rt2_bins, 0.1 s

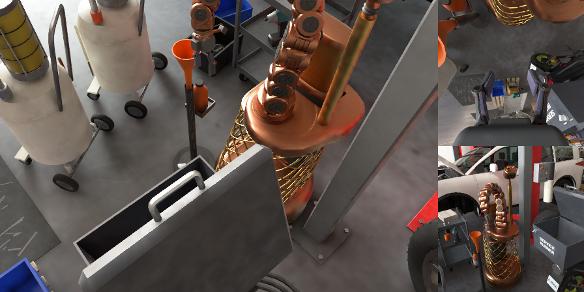R 254 -198 1004, 14 20 -97, -6 98 19, 65. Camera 901 564 2035, -37 -39 -84, -74 67 2

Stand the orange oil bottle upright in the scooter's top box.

0 113 126 118 129 126 129 82
